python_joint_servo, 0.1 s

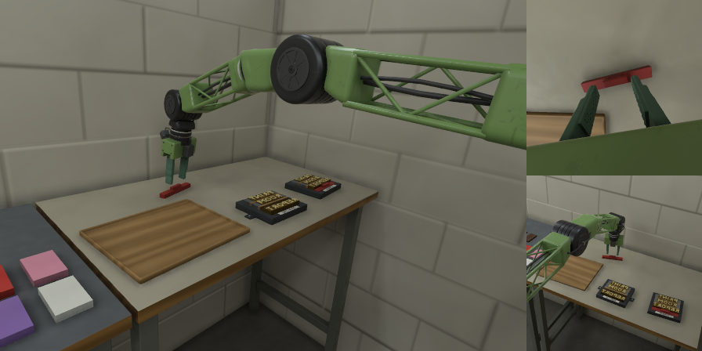R joints 2 81 30 3 62 -21, 1223 -31 43, 12 4 -99, 30 -95 0, 54. Torso joints 816. Base. Camera 370 531 395, 62 -72 -30, -74 -67 8
arm.servo_j([0.036, 1.407, 0.528, 0.048, 1.085, -0.363])
arm.gripper.move(0.054)
torso.move(0.816)
base.move(0.000, 0.000, 0.000)

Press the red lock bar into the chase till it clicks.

arm.servo_j([0.037, 1.421, 0.523, 0.050, 1.076, -0.374])
